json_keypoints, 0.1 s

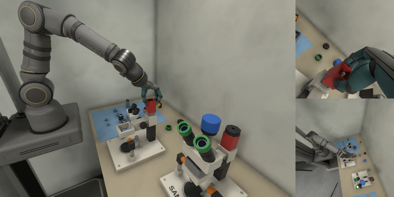R 471 -187 1005, 0 0 -100, 100 -5 0, 28, tips 12 19 104, 18 60 105, 3 60 105. Base. Camera 219 -658 1284, 40 80 -44, 89 -45 -1
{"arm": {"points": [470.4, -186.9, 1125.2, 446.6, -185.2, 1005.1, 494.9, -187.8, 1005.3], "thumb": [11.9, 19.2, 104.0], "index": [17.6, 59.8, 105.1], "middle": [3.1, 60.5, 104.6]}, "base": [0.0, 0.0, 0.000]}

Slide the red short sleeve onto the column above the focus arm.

{"arm": {"points": [470.2, -186.8, 1110.5, 453.8, -185.3, 990.5, 487.1, -187.4, 990.5], "thumb": [13.7, 37.5, 98.9], "index": [17.6, 46.8, 101.8], "middle": [3.3, 53.4, 102.6]}}
